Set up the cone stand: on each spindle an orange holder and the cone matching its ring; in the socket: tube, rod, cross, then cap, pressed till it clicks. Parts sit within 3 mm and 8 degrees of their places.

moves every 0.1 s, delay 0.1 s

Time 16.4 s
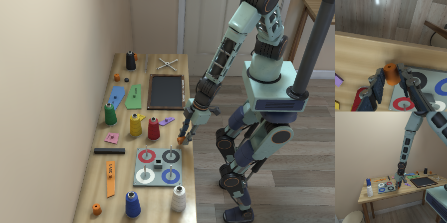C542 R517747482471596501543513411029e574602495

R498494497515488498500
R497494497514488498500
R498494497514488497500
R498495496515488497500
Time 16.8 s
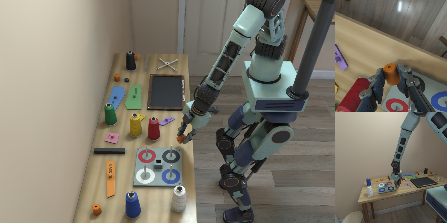C542 R516745481473595515557528423029e576604491

R497495496515488497500
R497495496515488497500
R497494496514488497500
R498494495514488497500
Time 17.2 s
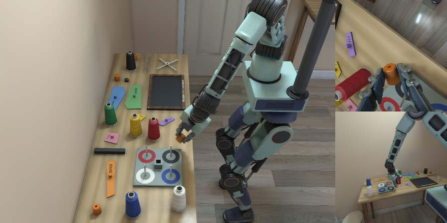C542 R515743479474591531571540442029e576608486

R498495495515488497500
R497495495515488497500
R497495495514488497500
R497495495514488497500
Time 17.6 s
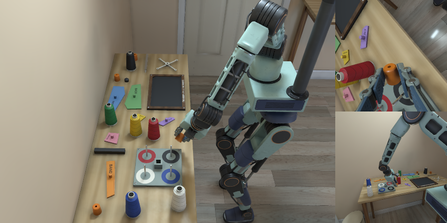C542 R514740477471584546582546466029e577613480

R497495496515487497500
R497495495515487497500
R497495495514488498500
R496495495514488498500
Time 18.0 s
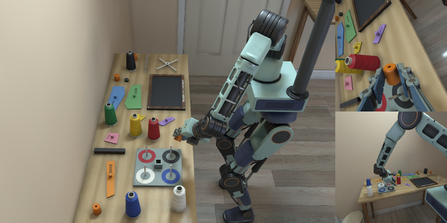C542 R513738475465574557588547493029e578619474

R496495495514488497500
R497495494515488497500
R497496494515488497500
R497496494515488497500
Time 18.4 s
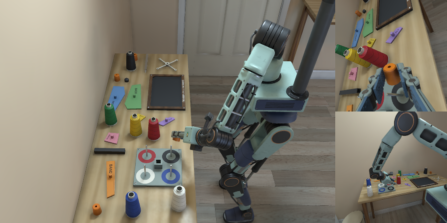C542 R512736473457563565589542518029e579625469

R497495494514488497500
R496495494514488497500
R496496495515488497500
R497496494515487497500
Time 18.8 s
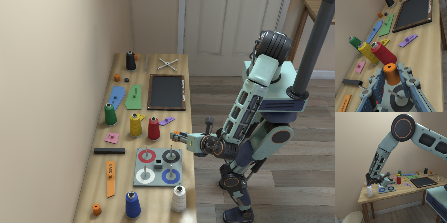C542 R510734470448550569585530543029e582631465

R497496494514488498500
R497496494514488498500
R496497493514488497500
R496497492514489497500
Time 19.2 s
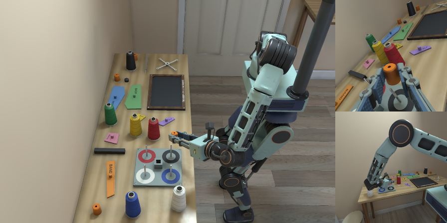C542 R509732467437537568576515563029e585636461

R495498491512490498500
R495505491507493499500
R496510493503497499500
R498508496
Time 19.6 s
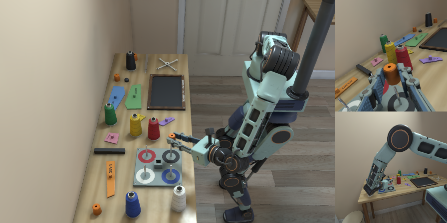C542 R507732464428528564567501575029e587640459

hold
hold
R501503502
R501505503499500501500
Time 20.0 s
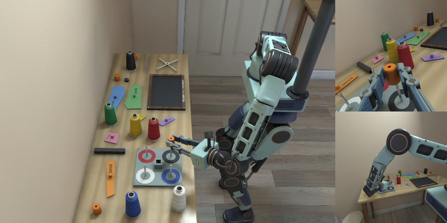C542 R506734463428528564566500575029e586642458

R501508503
R500510501
R500514500
R500517500
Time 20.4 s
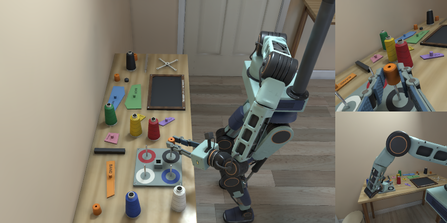C542 R507737464428528563566501575029e587644457

R500523501
R500526501
R500526501
R500522501
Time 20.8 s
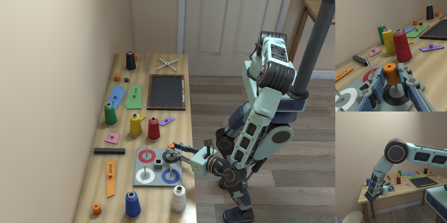C542 R507747463428528563566501575029e585653455

R500516502
R500510502
R500505502
hold
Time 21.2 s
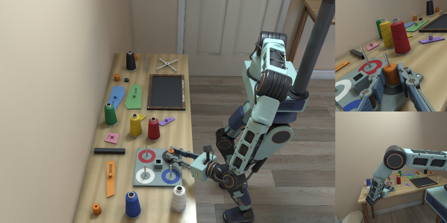C542 R507754463428528563566501575028e585659454

hold
R500502502500501499516
hold
hold
hold
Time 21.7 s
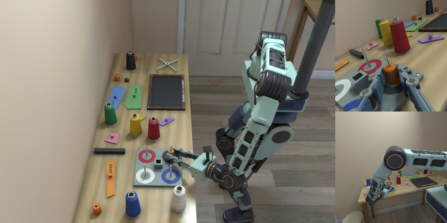C542 R507754463428528563566501575028e585659455

hold
hold
hold
hold
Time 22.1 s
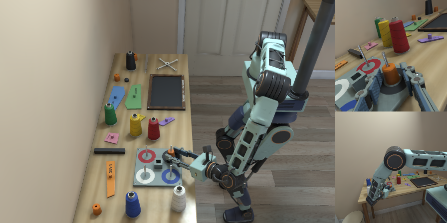C542 R507754464428528564567501575045e584659455

R503495497
R508487493
R513476490
R515465491
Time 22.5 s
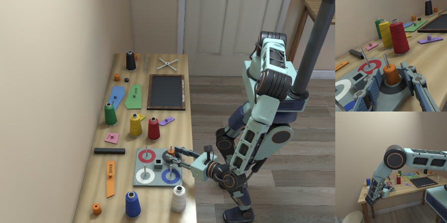C542 R509751462428528564567501575044e586654455

R511461500500499499500
R502462516
R492468531499500498506
R484476540497500496500e496459519
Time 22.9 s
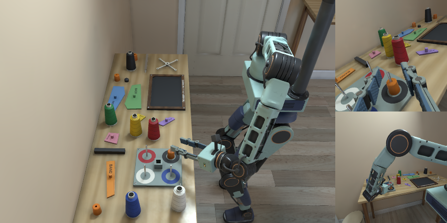C542 R512734465428530562565500576044e589637460

R479482544496499495500
R478487545497499495500
R477490546497499495500
R475492546496499495500
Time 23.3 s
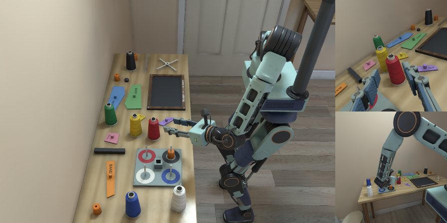C542 R504728482429537560564500577050e586625467

R475494546496498495500
R475496546497498495500
R475496546497499494500
R474496545496499494500
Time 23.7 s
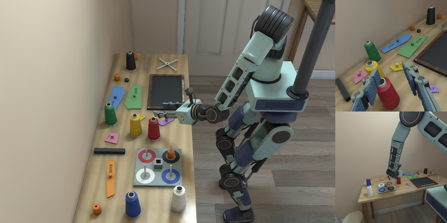C542 R492725505431547555562499579050e578613479

R474496546496498495500
R475497546496498495500
R475497546496499495500
R474496546496499495500e482493523
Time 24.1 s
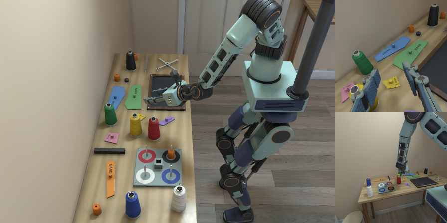C542 R482724523434555551560499580050e572609487

R474497546496498495500
R474496546496498495500
R475496546496498495500
R475496545496498495500
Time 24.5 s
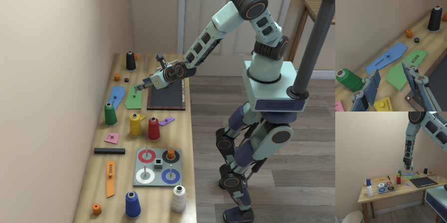C542 R471722543437563546558499581050e563606499

R475497545496498495500
R474497545497498495500
R474499546497498495500
R474502545496499495500
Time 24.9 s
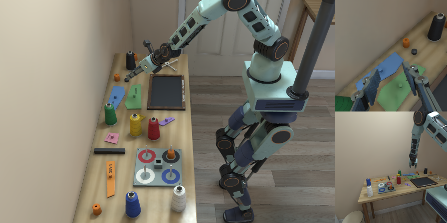C542 R460721564441570541556499583050e554605512

R474505545496499495500
R473508544496498495500
R474514543496498496500
R475522540497498496500
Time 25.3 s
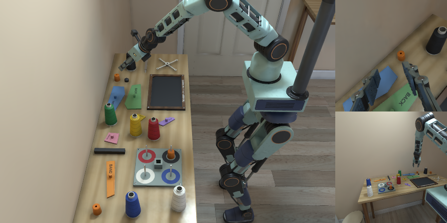C542 R449723583447577535554499584050e542612523

R478529533498499497500
R483535523498499499500
R488533514
R493525507500500501500
